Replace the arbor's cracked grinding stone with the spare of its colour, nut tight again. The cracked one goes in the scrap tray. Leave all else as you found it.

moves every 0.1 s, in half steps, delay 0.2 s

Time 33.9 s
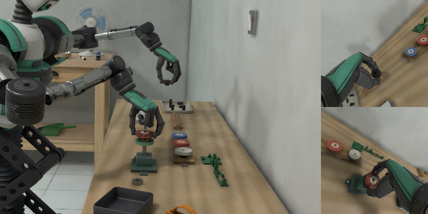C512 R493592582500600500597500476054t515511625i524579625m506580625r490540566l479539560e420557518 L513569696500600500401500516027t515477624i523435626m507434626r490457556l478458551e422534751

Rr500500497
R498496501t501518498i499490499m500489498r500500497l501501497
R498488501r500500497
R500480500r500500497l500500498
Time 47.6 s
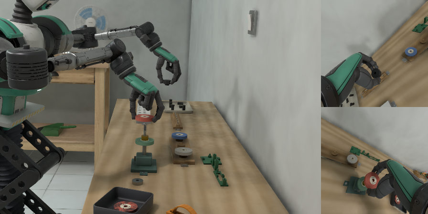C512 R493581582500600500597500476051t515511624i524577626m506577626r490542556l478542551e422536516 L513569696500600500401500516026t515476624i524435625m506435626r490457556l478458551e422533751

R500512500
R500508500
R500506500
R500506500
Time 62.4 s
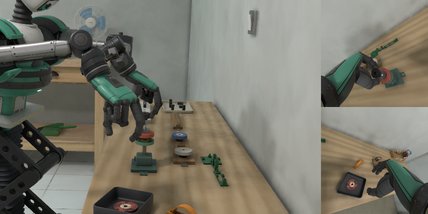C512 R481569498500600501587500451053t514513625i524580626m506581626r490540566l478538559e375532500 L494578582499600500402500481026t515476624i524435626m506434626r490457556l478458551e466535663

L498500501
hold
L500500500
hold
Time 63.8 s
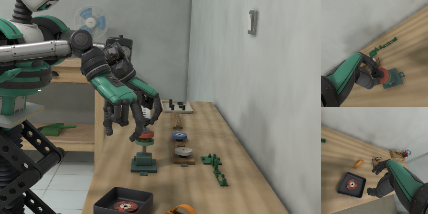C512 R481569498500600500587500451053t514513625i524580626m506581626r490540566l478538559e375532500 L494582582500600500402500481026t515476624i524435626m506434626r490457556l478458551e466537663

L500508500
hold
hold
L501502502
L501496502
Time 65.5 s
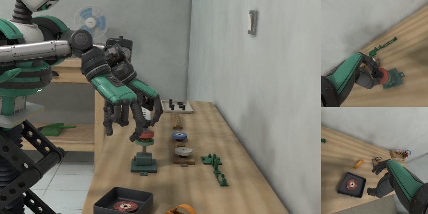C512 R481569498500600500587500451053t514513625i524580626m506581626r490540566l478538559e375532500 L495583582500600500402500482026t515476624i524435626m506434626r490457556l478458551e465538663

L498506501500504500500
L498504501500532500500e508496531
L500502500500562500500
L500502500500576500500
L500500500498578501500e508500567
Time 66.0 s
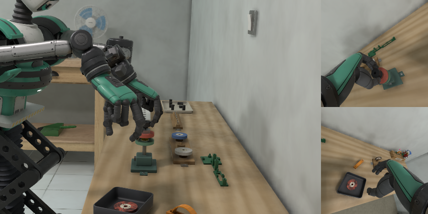C512 R481569498500600500587500451053t514513625i524580626m506581626r490540566l478538559e375532500 L495584582500600500400500491026t515476624i524435626m506434626r490457556l478458551e466538665

L499500498498578501500
L499500498499574498500
L498500501499548498500
hold
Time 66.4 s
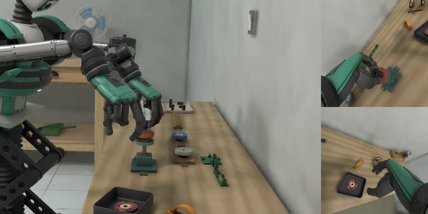C512 R481569498500600500587500451053t514513625i524580626m506581626r490540566l478538559e375532500 L495584582500600500411500545026t516476624i524435626m506434626r490457556l478458551e468538679

Lt501484496m500508497
L500500500
Lt501487497i499506498m500506498
Lt500496499i500502499m500502499
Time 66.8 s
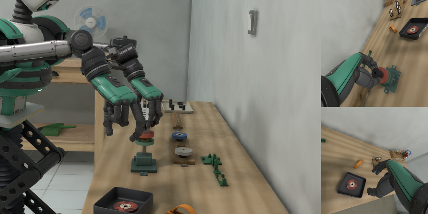C512 R481569498500600500587500451053t514513625i524580626m506581626r490540566l478538559e375532500 L495584582500600500422500563026t516476624i524435626m506434626r490457556l478458551e468539683

Lt500501500i500499500m500499500
Lt500501500i500499500m500499500
Lt500501500i500498500m500498500
Lt500502500i500498500m500498500
L500498500500496500500t500505500i500493500m500493500r500501501l500501501
L500498500500472500500t499510500i500488500m500489500r500501502l500501504
L500498500500444500500t499509500i500488500m500489500r500502506l500501503e500490463
L499500498500432500500t500505500r500501504l501501506
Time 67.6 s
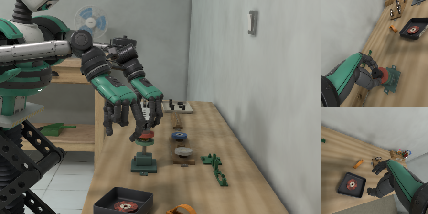C512 R481569498500600500587500451053t514513625i524580626m506581626r490540566l478538559e375532500 L495584582500600500422500562035t516480625i524430626m506430626r490457556l478459551e468539683

L502500499500434500500t500501500m500497499r500503504l501501504
L519500498500458500500r500502503l501501504
L534498499r500501503
L537500512
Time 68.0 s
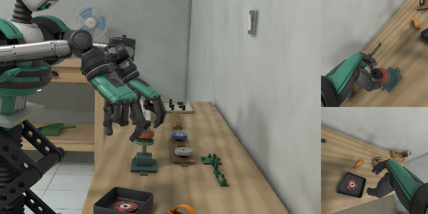C512 R481569498500600500587500451053t514513625i524580626m506581626r490540566l478538559e375532500 L495584582500600500403500522054t515488625i524419626m506419626r490460562l479461558e468538674

L534500525e504492519
L540500520t498491500r500499501
L546500501500500500500t499487500
L539500478t502485500r500499501
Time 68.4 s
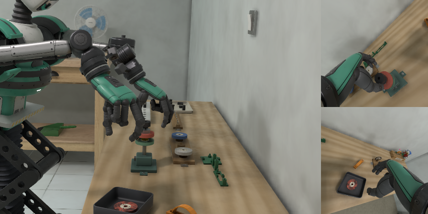C512 R481569498500600500587500451053t514513625i524580626m506581626r490540566l478538559e375532500 L501584584500600500401500516064t516498624i524419626m506419625r490461564l479461560e468537674

L521500462t506486500
L495500454t506492500
L475498456t504499500
L463498478t501504500
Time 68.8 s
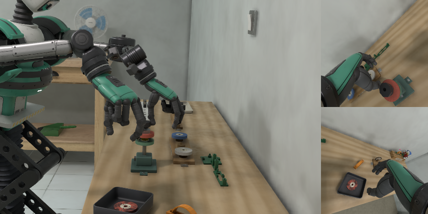C512 R482569498500600500587500451053t514513625i524580626m506581626r490540566l478538559e375532500 L509584581499600500401499516050t513484624i524419626m506419625r490460566l479461560e467537670

L461498502t500506500
L470500527t499505500
L482500543t497506500e508496544
L502500546t494505500
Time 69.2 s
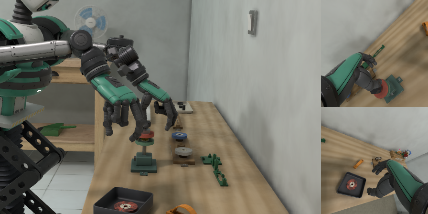C512 R481569498500600500587500451053t514513625i524580626m506581626r490540566l478538559e375532500 L502584576500600500401500516049t518483624i524419626m506419625r490460566l479461560e466538665

L522500543t489503500
L540502527t488496500
L550502507t489490500
L543502480t496487500
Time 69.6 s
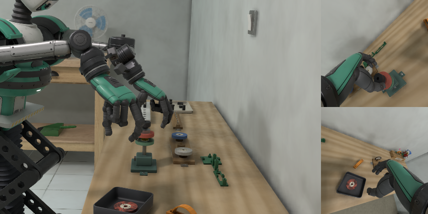C512 R481569498500600500587500451053t514513625i524580626m506581626r490540566l478538559e375532500 L500584583500600499401500516064t520498624i524419626m506419625r490460566l479461560e468537673

L522500463t501488500
L496498455t504493500
L476498458t506497501
L462500476t506501501
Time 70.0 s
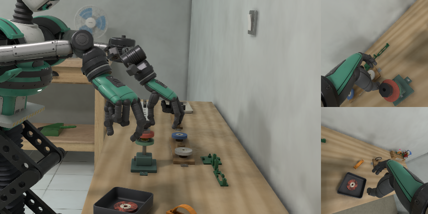C512 R482569498500600500587500451053t514513625i524580626m506581626r490540566l478538559e375532500 L509585581499600500401499516052t507486624i524419626m506419625r490460566l479461560e467538670

L457502500t505505501e502494506
L466502525t503507501
L481500544t499510501
L502500549t495509500
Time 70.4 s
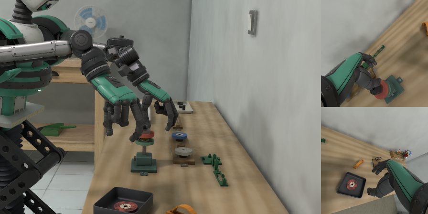C512 R481569498500600500587500451053t514513625i524580626m506581626r490540566l478538559e375532500 L502584576500600500401500516045t517479624i524419626m506419625r490460566l479461560e466537665

L524500545t490506500
L540500527t489498499
L549500506t489491500
L541500482t495486500
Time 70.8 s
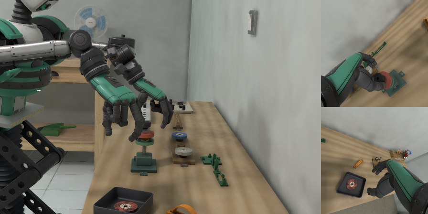C512 R481569498500600500587500451053t514513625i524580626m506581626r490540566l478538559e375532500 L501584583500600499401500516065t521498624i524419626m506419625r490460566l479461560e468538673

L522500463t502486500
L498500454t505490500
L476500455t508495500
L462500476t507500501
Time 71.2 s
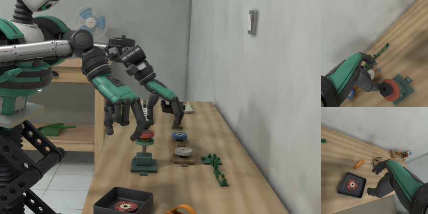C512 R482569498500600500587500452053t514513625i524580626m506581626r490540566l478538559e375532500 L509585582500600500401500516054t506488623i524419626m506419625r490460566l479461560e467538670

L457500500t506504501e501494504
L468500527t503506501
L478500541t500508501
L491500534t495508500
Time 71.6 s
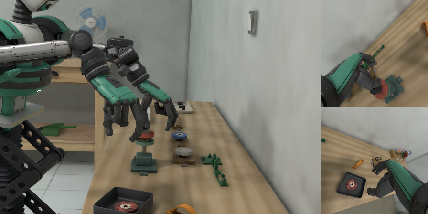C512 R481569498500600500587500451053t514513625i524580626m506581626r490540566l478538559e375532500 L502585576500600500401500516045t517479624i524419626m506419625r490460566l479461560e466537665

Lt491506500
Lt490502500
Lt490498500
L506500505t492496499
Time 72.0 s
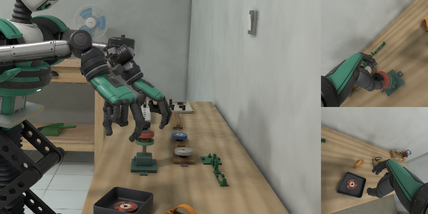C512 R481569498500600500587500451053t514513625i524580626m506581626r490540566l478538559e375532500 L499585581500600499401500516058t521491624i524419626m506419625r490460566l479461560e467537671

L515500516t493494499
L528500527t495493499
L540498520t497491500
L547498502t500489500
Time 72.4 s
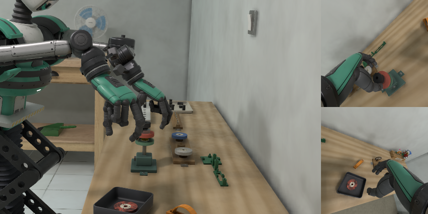C512 R481569498500600500587500451053t514513625i524580626m506581626r490540566l478538559e375532500 L500585582500600500401500516061t514495624i524419626m506419625r490460566l479461560e467538672

L537500480t503489500
L520500463t504493500
L496500455t505499501
L477500460t504502501
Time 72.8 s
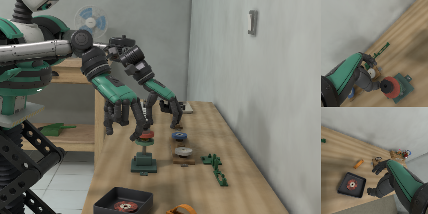C512 R481569498500600500587500451053t514513625i524580626m506581626r490540566l478538559e375532500 L508585583500600500401500516051t510485624i524419626m506419625r490460566l479461560e467538672

L464500479t504505501e498494484
L460500503t502506500
L468498527t501506500
L482498543t499505500
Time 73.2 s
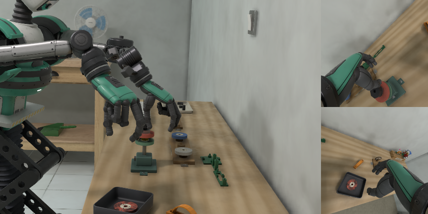C512 R481569498500600500587500451053t514513625i524580626m506581626r490540566l478538559e375532500 L504585575500600500401500516049t516483624i524419626m506419625r490460566l479461560e466537665

L503498548t495505500
L524500542t491502500
L541500524t489496500
L548500504t491489500
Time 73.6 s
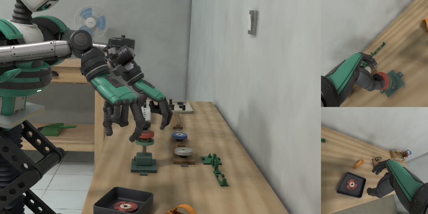C512 R481569498500600500587500451053t514513625i524580626m506581626r490540566l478538559e375532500 L500585581500600499401500516060t523494624i524419626m506419625r490460566l479461560e468538672

L541500482t496485500
L524500462t502485500
L498498454t506489500e492492456
L476498455t508495500
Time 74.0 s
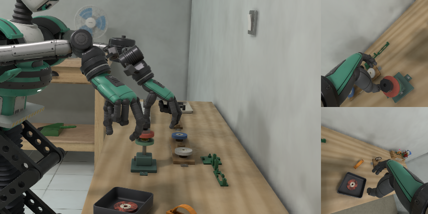C512 R481569499500600500587500452053t514513625i524580626m506581626r490540566l478538559e375532500 L507585584500600500401500516059t507493624i524419626m506419625r490460566l479461560e467538672

L464500475t507501501
L459500498t505504501
L469498526t502506501
L484500545t500506500
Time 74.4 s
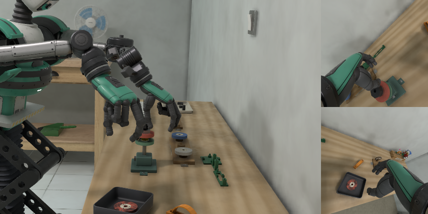C512 R481569498500600500587500451053t514513625i524580626m506581626r490540566l478538559e375532500 L504585575500600500401500516046t515480624i524419626m506419625r490460566l479461560e466537665

L503500548t495507500
L522500543t491506500
L540500527
L550502507t488491500e500492497
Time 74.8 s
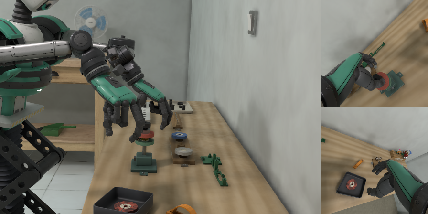C512 R481569498500600500587500451053t514513625i524580626m506581626r490540566l478538559e375532500 L500585581500600499401500516057t526491624i524419626m506419625r490460566l479461560e467538672

L547502482t491485500
L528500461t499484500
L500500453t504488500
L476498455t507493500
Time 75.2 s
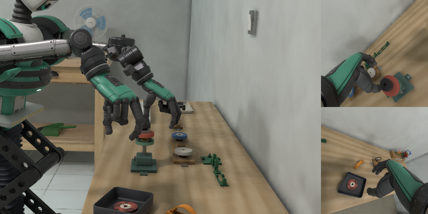C512 R481569499500600500587500452053t514513625i524580626m506581626r490540566l478538559e375532500 L507585584500600500401500516060t508494624i524419626m506419625r490460566l479461560e467537672

L462498473t507499501
L458498497t507505501
L466500525t504507501
L477500542t501509501
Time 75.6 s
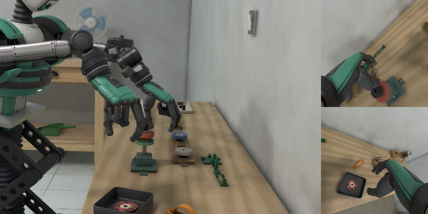C512 R481569498500600500587500451053t514513625i524580626m506581626r490540566l478538559e375532500 L503585575500600500401500516043t515477623i524419626m506419625r490460566l479461560e466538665

L475500536t496510501e506496535
L469498526t491509500
L477498510t490504500
L490498503t496500500
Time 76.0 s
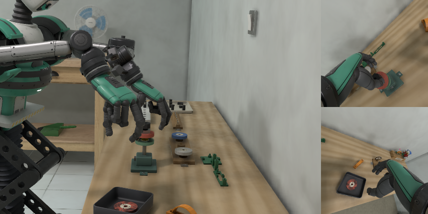C512 R481569498500600500587500451053t514513625i524580626m506581626r490540566l478538559e375532500 L498585581500600499401500516053t523487625i524419626m506419625r490460566l479461560e467538671

Lt499498500
hold
hold
hold
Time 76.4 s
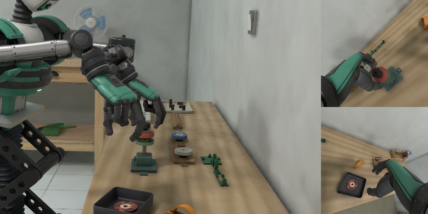C512 R481569498500600500587500451053t514513625i524580626m506581626r490540566l478538559e375532500 L495585582500600500401500516055t514489625i524419626m506419625r490460566l479461560e467538673

Lt501497500i500503500m500503500
Lt501495500i500505500m500505500
Lt500495500i500505500
L500500500t500496500i500506500m500505500
Lt500496500i500506500m500505500
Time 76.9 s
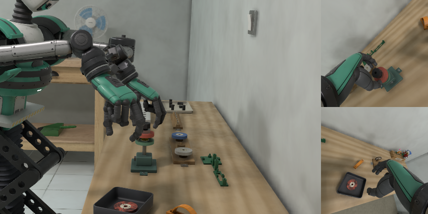C512 R481569498500600500587500451053t514513625i524580626m506581626r490540566l478538559e375532500 L495585582500600500401500516047t515485624i524422626m506422625r490460566l479461560e467538672

Lt500496500i500506500m500505500
Lt500496500i500506500m500505500
Lt500496500i500506500m500505500
Lt500496500i500506500m500505500
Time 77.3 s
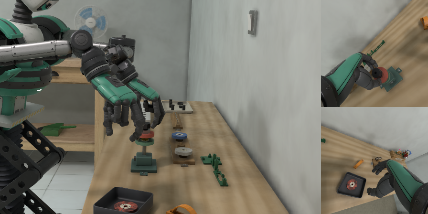C512 R481569498500600500587500451053t514513625i524580626m506581626r490540566l478538559e375532500 L495585582500600500401500516036t515480624i524430626m506428625r490460566l479461560e467538672

Lt500495500m500505500
Lt500500499i499501499m500505500
Lt500493498i499506498m500502499
Lt501481495i498512497m500507497r500500498l500500498
Lt503470491i498517495m499512495r500500497
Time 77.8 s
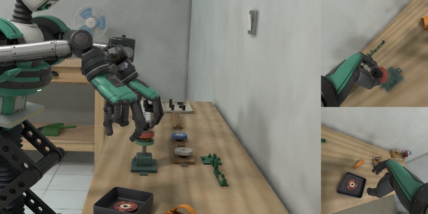C512 R481569498500600500587500451053t514513625i524580626m506581626r490540566l478538559e375532500 L495585582500600500401500516029t515478624i524433626m506434626r490460566l479461560e467538672

L497498500500504500500t503468489i497517494m499513494l501500497
L500498500500526500500i497518494m499514494r500500497
L500498500500552500500r500500497l501499497
L498498501500564500500r500500497
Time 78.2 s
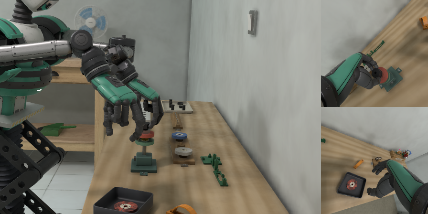C512 R481569498500600500587500451053t514513625i524580626m506581626r490540566l478538559e375532500 L495585582500600500402500519025t514475624i524435626m505435625r490460563l479461557e468538673

L498498501500566500500r500500497l500500498e502500546
L498498501500566500500r500499497l500500498
L498498501499566498500
L498498501500564500500
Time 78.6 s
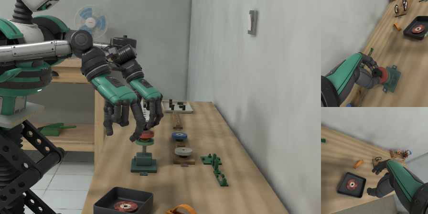C512 R481569498500600500587500451053t514513625i524580626m506581626r490540566l478538559e375532500 L495585582500600501421500561025t516475624i524434626m505435625r491460559l479460554e468538682

L498498501500564500500i497519494r499499499l500499499
L500498500498566501500
L498498501498566501500
L498498501500566500500t500470489r500499499l500499499
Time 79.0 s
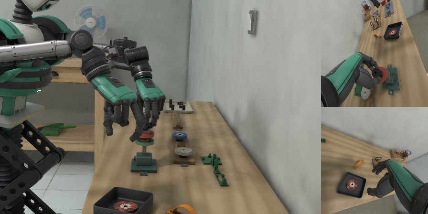C512 R481569498500600500587500451053t514513625i524580626m506581626r490540566l478538559e375532500 L495585582500600500458500591025t517475624i524434626m505435625r490459557l479460552e468540687

L498498501500568500500
L498498501499568498500e499508466
L498498501499566498500t498471490i497520493r500499499
L500496500499566498500
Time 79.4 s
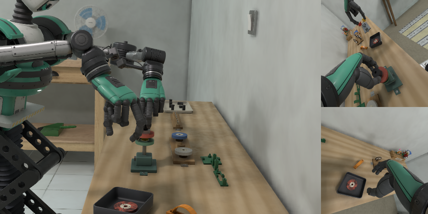C512 R481569498500600500587500451053t514513625i524580626m506581626r490540566l478538559e375532500 L495585582499600500505500600025t517474624i524434626m505435625r490458556l478458551e468544684

L500498500500568500500
L501498502502568499500
L498496501500562497500
L498498501499540498500t494471490m501512495
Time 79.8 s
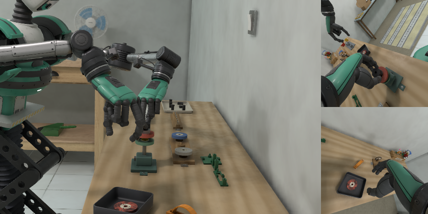C512 R481569498500600500587500451053t514513625i524580626m506581626r490540566l478538559e375532500 L495585582499600500551501586024t519474624i524434626m504436624r490457556l478458551e467545673

hold
Lt491471489m502510495
L498498501500500500500
Lt490471489m501511495
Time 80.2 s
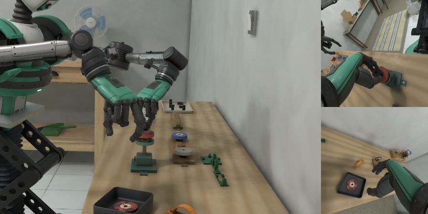C512 R481569498500600500587500451053t514513625i524580626m506581626r490540566l478538559e375532500 L495585582500600500569501572024t521474624i524434626m505437625r490457556l478458551e465543663

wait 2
Lt489471489
Lt494477492i497516495m500509496
Lt496491498i499506499m500503499
L498496501t501500500i500499500m500499500
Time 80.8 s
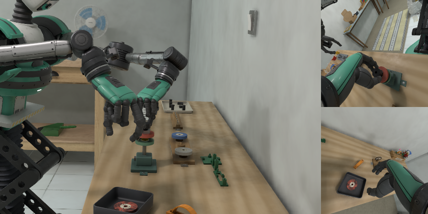C512 R481569498500600500587500451053t514513625i524580626m506581626r490540566l478538559e375532500 L495585582500600500568501573024t519474624i524434626m505436625r490457556l478458551e465543663

Lt501501500
L500496503t500501500i500499500m500498500
L500494503t499502500i500498500m500498500
L498492501t499504500i500494500m500495500r500501501l500500501
L500478503t497508500i500490499m501489500r500502504
